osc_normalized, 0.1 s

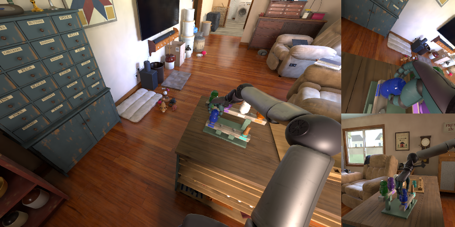R 678 186 169, 1 -3 -100, 42 90 -3, 44, tips 16 16 125, 24 74 125, 6 76 125, -10 41 66, -21 39 60. Base. Camera 19 187 735, 66 30 -69, 41 -91 0

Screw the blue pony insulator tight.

[0.000, 0.000, 0.000, 0.000, 0.000, 0.000, 0.40, 0.002, 0.098, -0.018, 0.000, -0.049, -0.006, 0.000, -0.039, -0.011, 0.000, 0.000, 0.000, -0.001, 0.000, -0.007, 0.000, 0.000, 0.000]
